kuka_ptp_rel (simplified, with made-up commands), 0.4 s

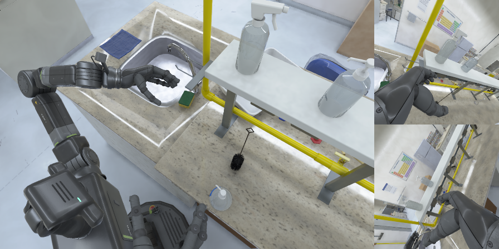R joints 149 49 -57 110 -78 95 -25, 239 -120 652, 49 86 -14, 80 -51 -32, 96, tips 15 -12 123, 21 106 124, 4 106 125, -13 107 122, -28 104 102. L joints 16 113 33 124 105 -50 113, 367 219 503, 46 -80 -39, -85 -52 6, 79, tips 15 -1 125, 21 -98 126, 4 -92 125, -12 -92 122, -27 -93 108. Torso joints 339. Camera 256 -204 1063, 18 45 -87, 89 -46 -5

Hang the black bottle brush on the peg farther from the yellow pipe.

R: PTP_REL {A1 -0.03, A2 0.08, A3 0.03, A4 0.16, A5 0.04, A6 -0.02, A7 0.09}
L: PTP_REL {A1 -17.33, A2 11.09, A3 0.73, A4 -1.79, A5 -9.39, A6 15.48, A7 4.03}
L: GRIP(64.5)
L: SET_thumb({thumb_x 0.0, thumb_y -5.5, thumb_z 0.2})
L: SET_index({index_x 0.0, index_y 12.4, index_z -1.2})
L: SET_middle({middle_x 0.0, middle_y 6.7, middle_z 0.0})
L: SET_ring({ring_x 0.0, ring_y 4.5, ring_z 0.0})
L: SET_little({little_x 0.0, little_y 4.9, little_z 2.2})
